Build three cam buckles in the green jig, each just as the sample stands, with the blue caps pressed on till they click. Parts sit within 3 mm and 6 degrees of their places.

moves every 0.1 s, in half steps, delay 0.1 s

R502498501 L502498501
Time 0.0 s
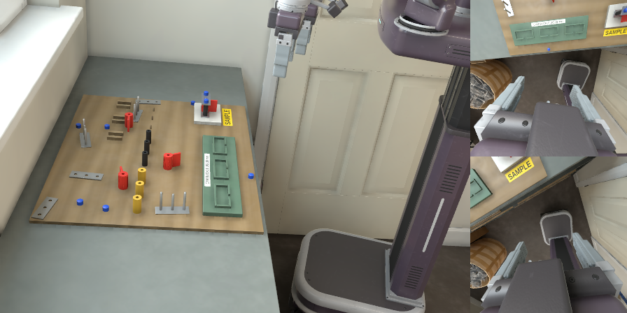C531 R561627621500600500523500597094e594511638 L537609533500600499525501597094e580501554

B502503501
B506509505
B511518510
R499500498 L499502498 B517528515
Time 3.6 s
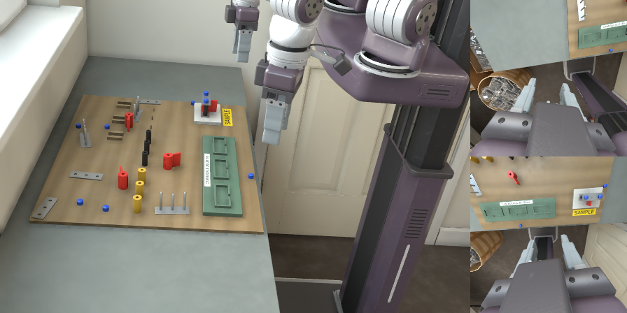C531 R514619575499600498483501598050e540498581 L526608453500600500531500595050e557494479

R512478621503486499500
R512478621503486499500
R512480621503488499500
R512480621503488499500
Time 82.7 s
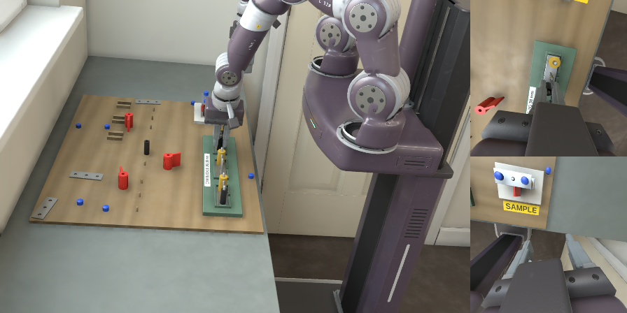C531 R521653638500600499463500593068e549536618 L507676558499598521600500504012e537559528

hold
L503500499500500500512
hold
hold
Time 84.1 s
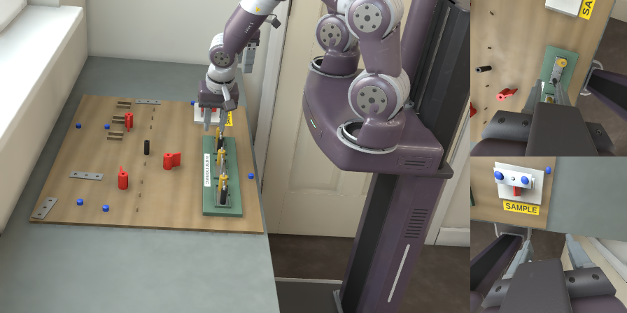C531 R521653638500600499463500593068e549536618 L499663557497598521599500512028e538552525

L391498482500462500500
L394502481500462500500
L400504483499466502500
L419512487501474503500
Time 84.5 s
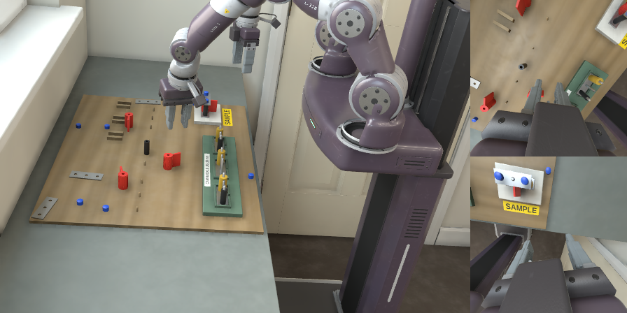C531 R521653638500600500463500593068e549536618 L475662553493598519592499539028e527559523

L439518493501482503500
L461520495501490503500
L485518498501496503500
L497510501
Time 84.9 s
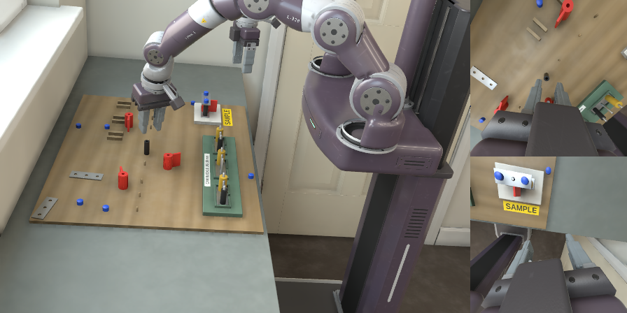C531 R521653638500600500463500593068e549536618 L461666551490598518586499552028e519568523

hold
hold
hold
hold
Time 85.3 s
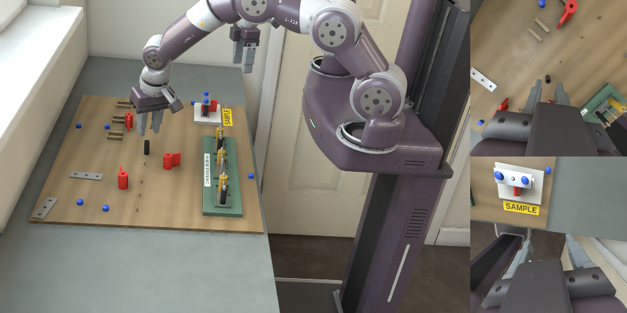C531 R521653638500600499463500593068e549536618 L460667551489598518585500552028e519569523

L500514500
L499532502
L499544502500498500500
L498546503
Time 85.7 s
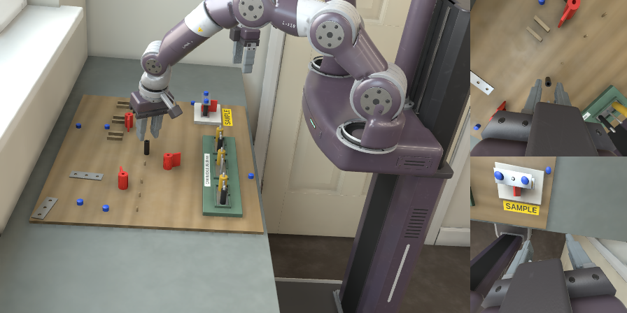C531 R521653638500600499463500593068e549536618 L460672552489598518585500552028e518572524

L501534503
L502520501
L503508499
L501500498
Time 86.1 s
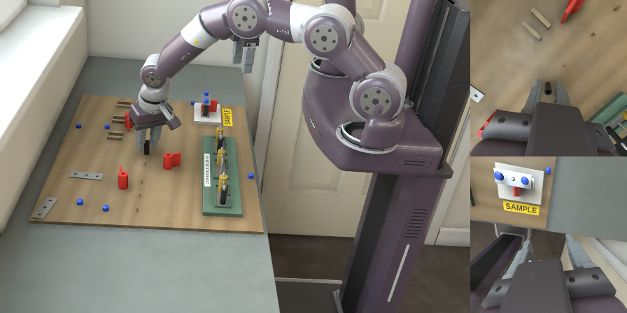C531 R521653638500600500463500593068e549536618 L460679553489598518585500553028e515578525

hold
hold
L501498498500500500472
hold
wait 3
